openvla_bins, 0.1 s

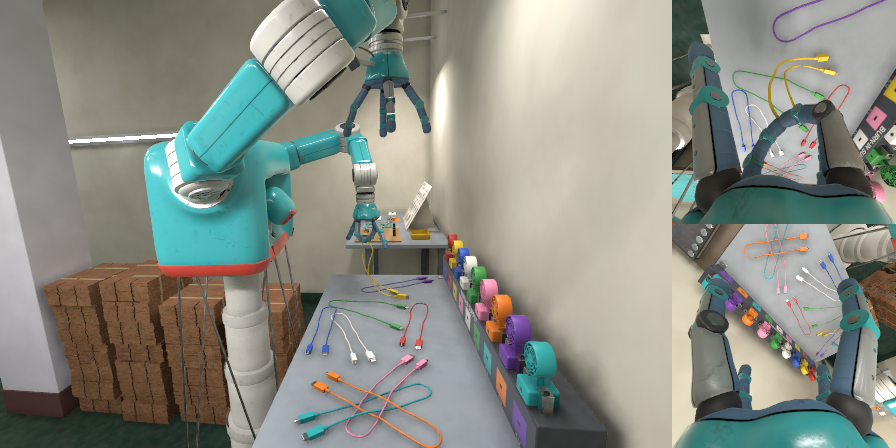R 94 -175 632, 4 98 19, 5 -20 98, 126, tips 0 -73 123, 72 0 123, 0 72 123, -72 0 123. L 98 58 1091, 5 98 19, 74 -16 65, 0, tips 0 3 111, 85 0 118, 0 -6 111, -76 0 122. Base. Camera 465, -5 -98 -19

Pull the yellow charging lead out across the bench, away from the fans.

128 128 128 128 128 128 255 128 128 128 128 128 128 128 128 128 128 128 128 118 142 126 129 147 132 0 128 128 128 128 128 128 128 128 128 128 128 128 128 128 128
